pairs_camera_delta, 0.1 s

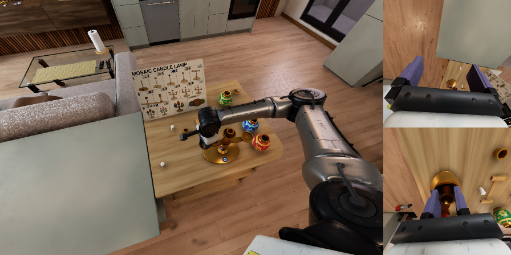R 63 67 667, 0 54 84, -44 -76 49, 30. L -405 236 218, 0 54 84, -35 -79 50, 94. Base. Camera 756, 0 -54 -84

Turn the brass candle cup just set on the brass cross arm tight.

R: position x=+0 y=+0 z=+0 rotation rx=+0.0 ry=+0.3 rz=+0.5 grip=-30 | L: position x=+0 y=+0 z=+0 | base forward=+0 left=+0 turn_left=+0.0
